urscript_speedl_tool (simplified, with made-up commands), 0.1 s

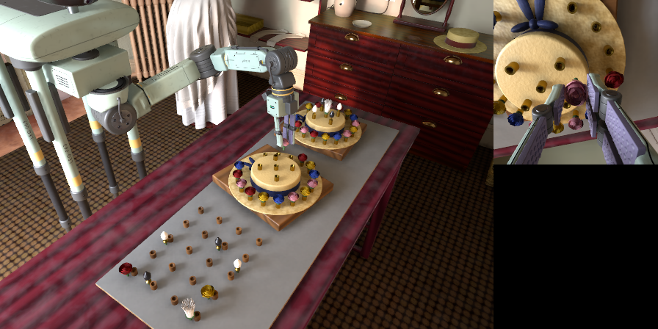R 124 663 947, 10 99 -13, 79 0 61, 24. Base. Camera 1639, 1 63 78, 100 -1 0

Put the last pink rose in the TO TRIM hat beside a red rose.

speedl(in_tool([0.057, 0.147, 0.055, -0.02, -0.03, -0.11]), a=5)
rq_move(213)
set_base([0.000, 0.000, 0.00])
